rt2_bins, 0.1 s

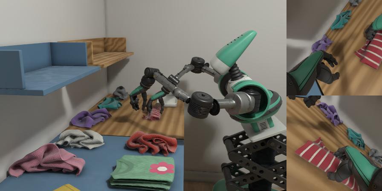R 607 -74 19, 0 1 -100, 100 5 0, 52, tips 15 14 124, 21 80 125, 4 81 125, -12 78 121, -27 79 109. L 672 135 99, -9 4 -100, -91 41 9, 24, tips 15 -27 124, 24 -66 125, 6 -67 125, -10 -40 66, -22 -39 60. Base. Camera 437 1544 511, 15 -96 -23, -99 -15 0

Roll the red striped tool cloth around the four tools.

0 128 128 128 128 128 128 169 128 128 128 128 126 129 128 127 129 128 128 128 128 126 128 128 128 128 128 128 128 190 128 128 128 128 128 128 128 128 128 128 128 128 128 128 128 128 128 128
